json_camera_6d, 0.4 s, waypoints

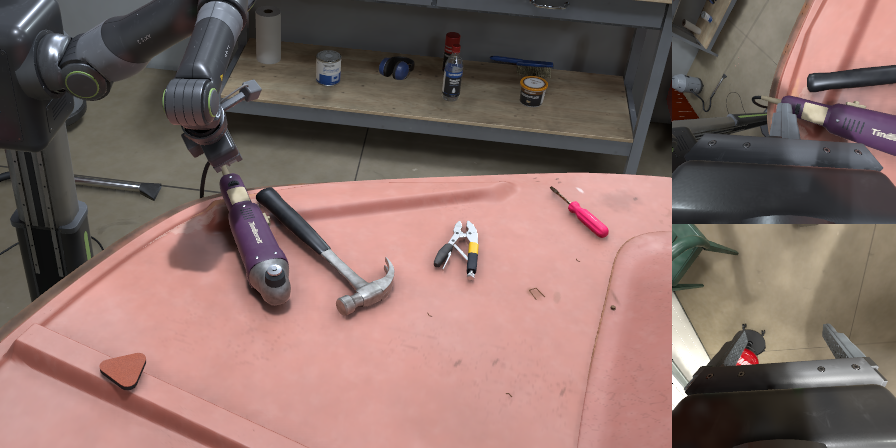R -1022 228 1602, -3 79 61, 99 12 -10, 110. L -180 -113 1615, 16 32 93, 44 82 -36, 0. Camera 2316, 3 -79 -61
{"right": {"position": [-1.022, 0.228, 1.602], "rotation": [0.155, -0.599, 0.785, 0.987, 0.122, -0.102], "gripper": 0.110}, "left": {"position": [-0.180, -0.113, 1.615], "rotation": [0.882, -0.471, 0.006, 0.442, 0.823, -0.356], "gripper": 0.000}}

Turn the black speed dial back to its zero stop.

{"right": {"position": [-1.022, 0.228, 1.602], "rotation": [0.155, -0.599, 0.786, 0.987, 0.121, -0.102], "gripper": 0.110}, "left": {"position": [-0.176, -0.105, 1.622], "rotation": [0.882, -0.470, 0.005, 0.441, 0.824, -0.355], "gripper": 0.000}}
